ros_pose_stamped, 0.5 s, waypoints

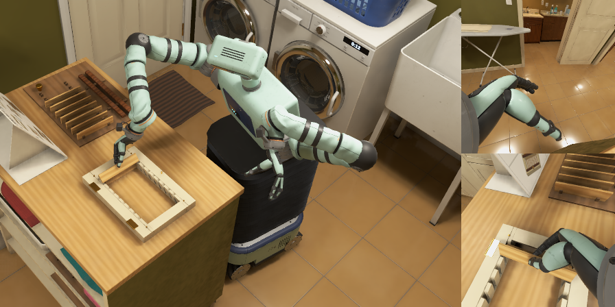R 633 -32 59, 49 57 -66, 12 -80 -59, 0, tips 13 33 104, 13 48 105, 5 37 56. L 370 399 255, 72 2 -69, 26 -93 25, 81, tips 13 10 103, 18 -89 104, 3 -89 105. Base. Camera 1101 1128 1505, -43 -52 -74, -83 55 10
right_pose: {position: {x: 0.6332, y: -0.0321, z: 0.0592}, orientation: {x: -0.912, y: 0.026, z: -0.259, w: 0.318}}
right_gripper: {position: 0.0000}
right_thumb: {thumb_x: 0.0129, thumb_y: 0.0330, thumb_z: 0.1040}
right_index: {index_x: 0.0134, index_y: 0.0477, index_z: 0.1050}
right_middle: {middle_x: 0.0054, middle_y: 0.0368, middle_z: 0.0558}
left_pose: {position: {x: 0.3704, y: 0.3985, z: 0.2549}, orientation: {x: 0.903, y: 0.173, z: 0.388, w: 0.064}}
left_gripper: {position: 0.0806}
left_thumb: {thumb_x: 0.0127, thumb_y: 0.0103, thumb_z: 0.1033}
left_index: {index_x: 0.0178, index_y: -0.0890, index_z: 0.1043}
left_middle: {middle_x: 0.0034, middle_y: -0.0895, middle_z: 0.1053}
base: {forward: 0.0000, left: 0.0000, turn_left: 0.000}

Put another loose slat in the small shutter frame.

right_pose: {position: {x: 0.6326, y: -0.0310, z: 0.0512}, orientation: {x: -0.911, y: 0.026, z: -0.259, w: 0.319}}
right_thumb: {thumb_x: 0.0138, thumb_y: 0.0380, thumb_z: 0.1024}
right_index: {index_x: 0.0137, index_y: 0.0432, index_z: 0.1036}
right_middle: {middle_x: 0.0054, middle_y: 0.0367, middle_z: 0.0556}
left_pose: {position: {x: 0.3703, y: 0.3984, z: 0.2550}, orientation: {x: 0.903, y: 0.173, z: 0.388, w: 0.065}}
base: {forward: 0.0000, left: 0.0002, turn_left: 0.000}
